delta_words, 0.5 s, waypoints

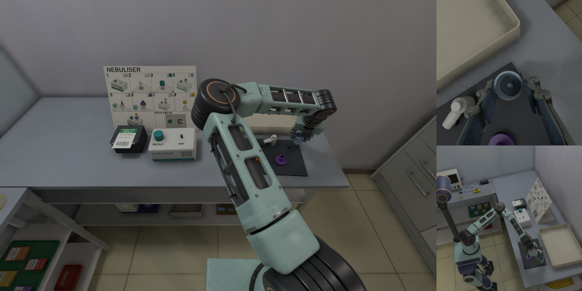R 352 607 586, 16 90 40, 93 -1 -36, 41. Head 1 49. Camera 690, 0 75 66, 100 0 0

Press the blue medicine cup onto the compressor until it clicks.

R left 108 up 68 near 3 tipnear 2 ccw 10 close 9
